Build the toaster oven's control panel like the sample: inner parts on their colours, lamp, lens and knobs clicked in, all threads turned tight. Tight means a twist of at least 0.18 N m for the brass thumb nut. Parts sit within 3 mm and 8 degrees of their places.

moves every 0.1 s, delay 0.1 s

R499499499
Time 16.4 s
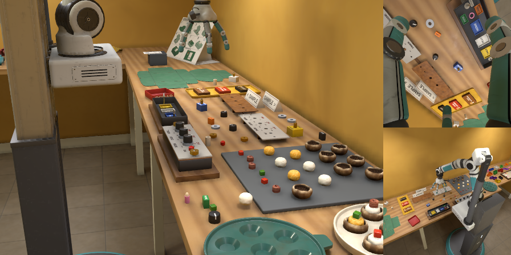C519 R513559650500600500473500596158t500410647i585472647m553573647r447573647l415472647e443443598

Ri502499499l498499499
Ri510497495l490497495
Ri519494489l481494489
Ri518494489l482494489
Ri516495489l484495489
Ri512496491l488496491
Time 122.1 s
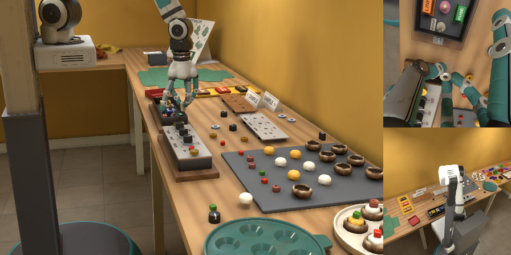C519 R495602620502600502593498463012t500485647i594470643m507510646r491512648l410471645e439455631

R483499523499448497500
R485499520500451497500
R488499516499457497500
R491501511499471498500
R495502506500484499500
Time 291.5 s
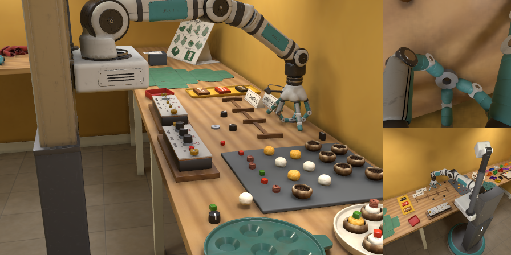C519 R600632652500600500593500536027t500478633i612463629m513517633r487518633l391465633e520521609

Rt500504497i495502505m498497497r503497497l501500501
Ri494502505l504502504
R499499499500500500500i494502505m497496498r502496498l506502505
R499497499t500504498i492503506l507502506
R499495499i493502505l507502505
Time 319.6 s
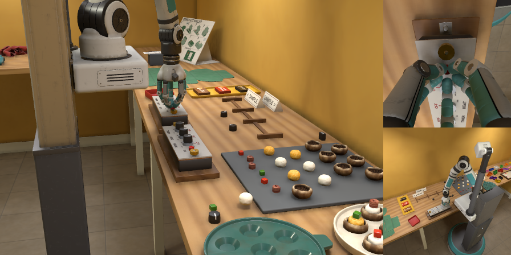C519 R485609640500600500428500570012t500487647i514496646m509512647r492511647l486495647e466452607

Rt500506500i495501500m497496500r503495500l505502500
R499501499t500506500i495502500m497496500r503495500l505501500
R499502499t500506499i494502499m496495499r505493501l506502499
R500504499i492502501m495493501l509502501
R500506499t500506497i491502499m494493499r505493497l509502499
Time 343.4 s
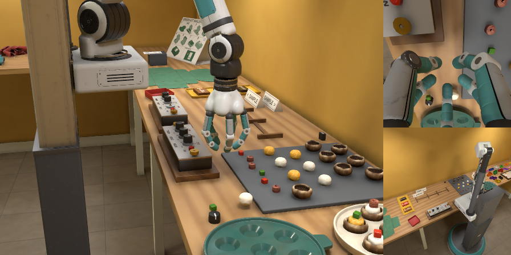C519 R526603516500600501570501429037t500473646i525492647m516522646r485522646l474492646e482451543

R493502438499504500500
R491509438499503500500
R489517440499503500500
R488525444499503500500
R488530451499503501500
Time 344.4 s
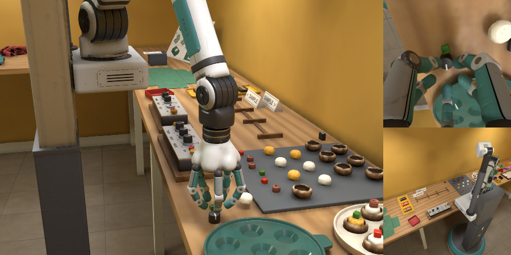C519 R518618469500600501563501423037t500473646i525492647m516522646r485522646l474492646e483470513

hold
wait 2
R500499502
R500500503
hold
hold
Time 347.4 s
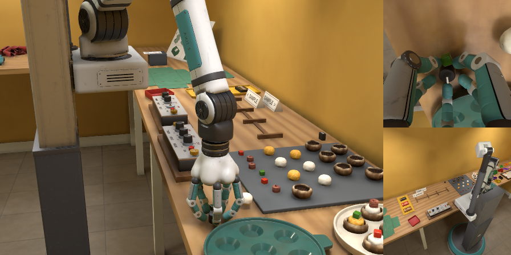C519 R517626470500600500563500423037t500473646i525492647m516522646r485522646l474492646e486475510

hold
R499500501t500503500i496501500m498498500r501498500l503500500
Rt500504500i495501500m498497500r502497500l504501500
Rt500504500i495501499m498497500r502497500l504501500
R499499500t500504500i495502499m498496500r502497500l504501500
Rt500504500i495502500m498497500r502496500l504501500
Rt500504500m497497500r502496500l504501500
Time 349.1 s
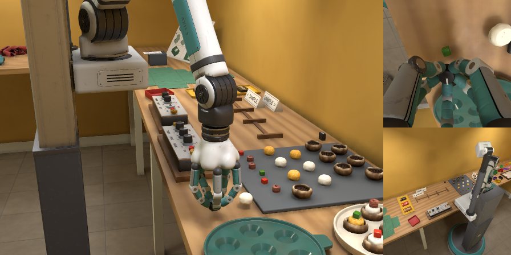C519 R517616470500600500564500423020t500482646i516495646m510514645r489515645l482494646e483469514

R511471533500491500500
R515479546500488500500
R516489554500486500500
R514496557500486500500
R512499558501486500500
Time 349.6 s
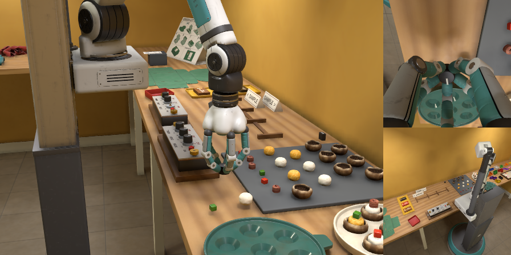C519 R524605492500600500578500437020t500482646i516495646m510514645r489515645l482494646e482458529

R510499559501486500500
R508499559501486500500
R505499560501486500500
R503499559501486499500
R501500559500486499500
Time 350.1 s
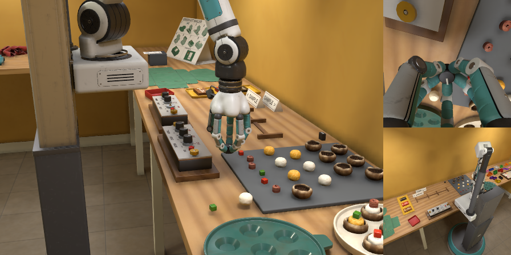C519 R529605525500600500592500460020t500482646i516495646m510514645r489515645l482494646e485453544

R498500559500486500500m488484488r511482488
R496499560501486500500
R495499559501486500500
R493500559501486500500
R490500558501486500500
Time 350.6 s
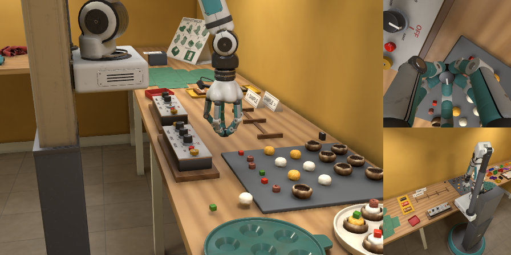C519 R527605557500600499599500485020t500482646i516495646m510514645r489515645l482494646e485450560

R488499558501486500500
R486499558501486500500
R484499557502486500500
R482499556502487500500
R481499556501486500500
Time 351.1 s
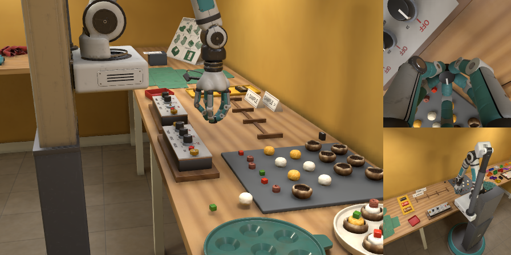C519 R519605588500600499599500511020t500482646i516495646m510514645r489515645l482494646e482448576

R479500555501486500500
R476500554501486500500
R474499554501486500500
R473499553501486501500
R471499551501486501500
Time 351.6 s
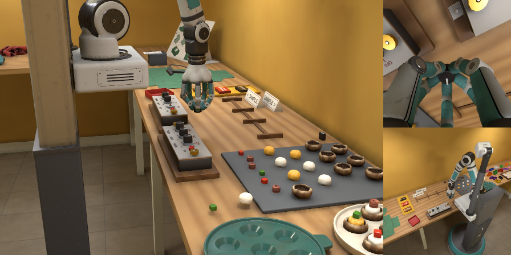C519 R507605618501600499593500537020t500482646i516495646m510514645r489515645l482494646e476448591

R469499550501486501500
R467499549501486500500
R466499547501487500500
R468499540501488501500
R474500533501489501500
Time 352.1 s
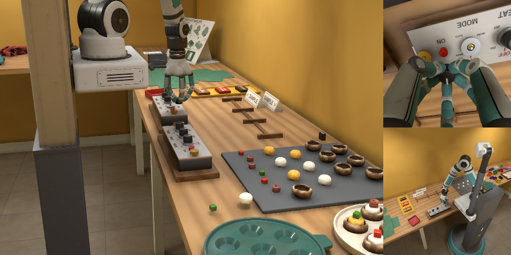C519 R489605644501600499580500559020t500482646i516495646m510514645r489515645l482494646e466450605

R483501521501492501500
R491502510501496501500
R497501503
hold
hold
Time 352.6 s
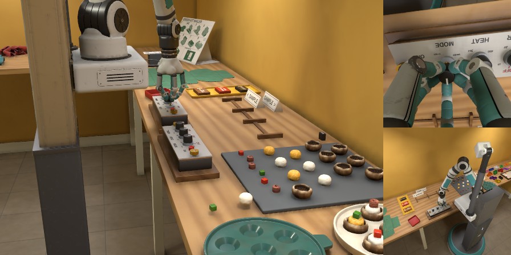C519 R483606652500600500574500567020t500482646i516495646m510514645r489515645l482494646e463452610

R499499499
hold
R499500499500499500500
R499502499
R499503499500499500500
R499502499
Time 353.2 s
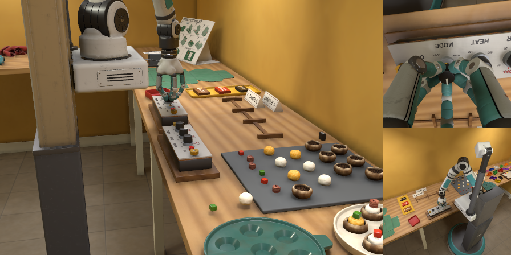C519 R482606652500600500574500567020t500482646i516495646m510514645r489515645l482494646e463452610

R500502499
R500503499
R500504499
R499503499
R499503499
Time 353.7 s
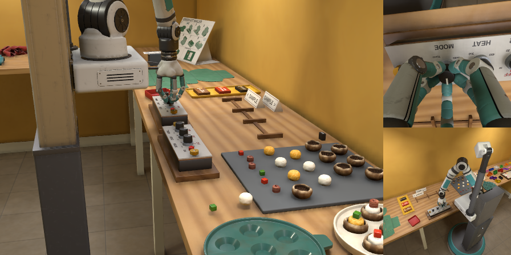C519 R482608652500600500573501568020t500482646i516495646m510514645r489515645l482494646e464454612

R500503499
hold
hold
R500501499
R500502499
R499505499
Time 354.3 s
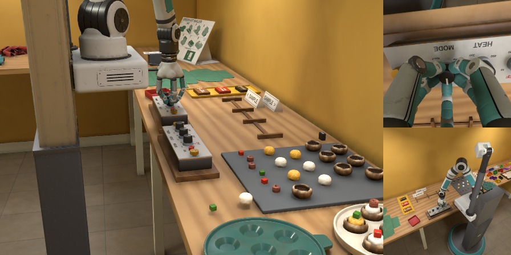C519 R482609652500600500573501568020t500482646i516495646m510514645r489515645l482494646e464454613

R499507499
R500509499
R500512499m488483488r513483488
R499513499
hold
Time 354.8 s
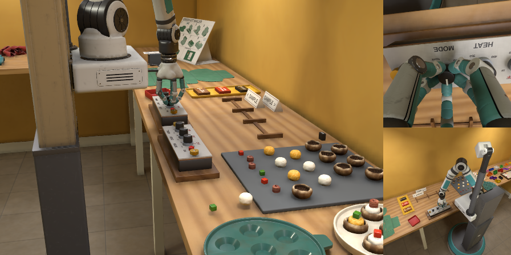C519 R482610652500600500574500568020t500483645i516495646m510514645r489515645l482494646e464455614

R500512499
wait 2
R500508499
R500503499
R499499499
R499496499
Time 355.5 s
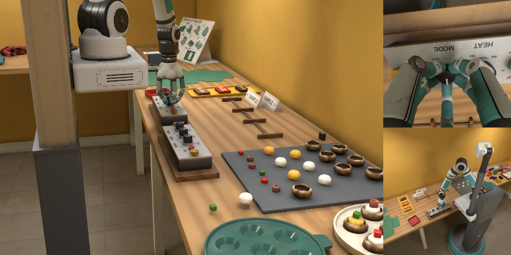C519 R482610652500600500573501568020t500483645i516495646m510514645r489515645l482494646e464455614

R500496499
hold
hold
R499500500t500511494i483505490m491487491r510486491l517505491
R499501500t500504498i494502497m497495497r504495497l506502497
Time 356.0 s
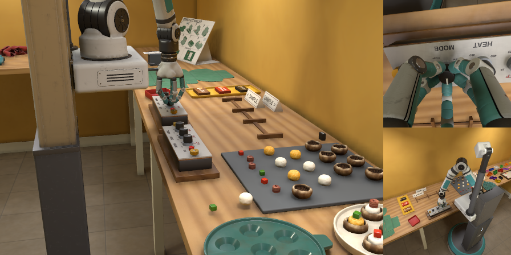C519 R482609652500600500573501568020t500482646i516495646m510514645r489515646l482494646e464454613

R500501499t500499500i501500500m500501500r500501500l499500500
hold
Rm500501500r500501500
Rt500500499i501500500m501500500l500500499
R499498499t500497500i503499500m502502500r499502500l498499500
R499495499t500494500i507498500m504504500r497504500l495498500
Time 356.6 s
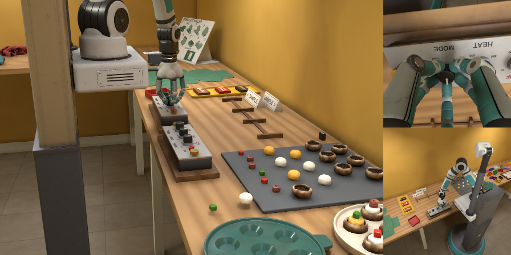C519 R482610652500600500573500568025t500480646i518494647m512516646r487517646l480493646e464454613

R499491499i506498500m503504500r497505500
R500486499r498503500l497499500
R500481499
R500478499
R500477499
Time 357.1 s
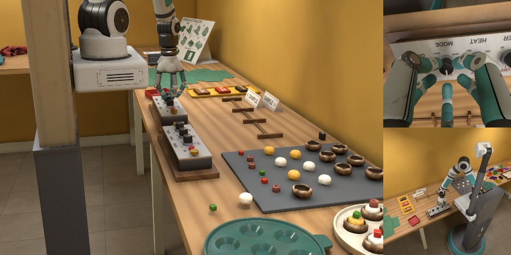C519 R482603652500600500573500568035t500474646i524492647m515520646r485521646l475492646e462451609

R500476499
R499475499
R499476499
R500477499t500500501
R500478499
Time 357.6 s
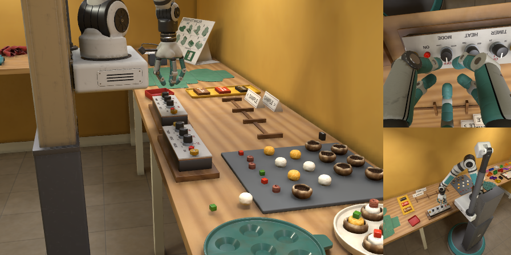C519 R482590652500600500573500568035t500474646i525492647m515520646r485521646l475492646e457445599

R500482499
R500486499t500498500i502499500m502502500r499501500l498500500
R499491498t500494500i505498500m504505501r497504501l495498500
R499495497t500491500i508497500m505508501r495507501l492497500
R499498497t500489500i510496500m506509500r494509500l490497500
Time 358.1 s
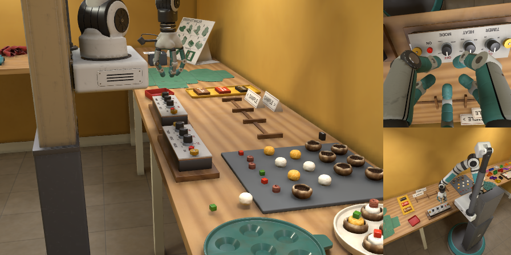C519 R482582652500600500573500568045t500469647i529491646m518525647r482525647l471490646e454442591

Ri508497500m505507500r495507500
hold
hold
Rl499499500
hold
R499500497
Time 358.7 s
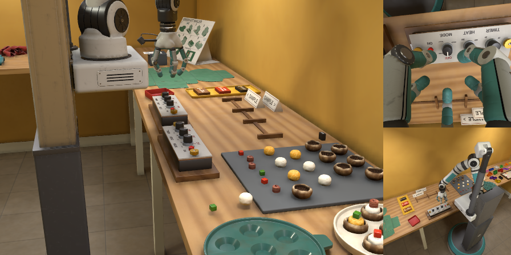C519 R482582652500600500573500568062t500461647i537488647m523531647r477532647l464488646e454442591

hold
R500499498
hold
hold
hold
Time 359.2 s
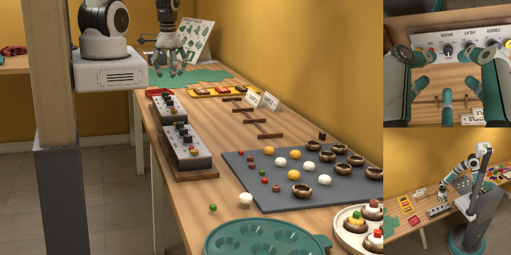C519 R482582651500600500573500568062t500461647i537488647m523531647r477532647l463488646e454442591

hold
hold
hold
hold
hold
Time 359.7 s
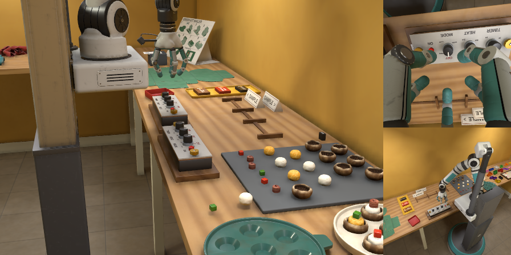C519 R482582651500600500573500568062t500461647i537488647m523531647r477532647l463488646e454442591

done
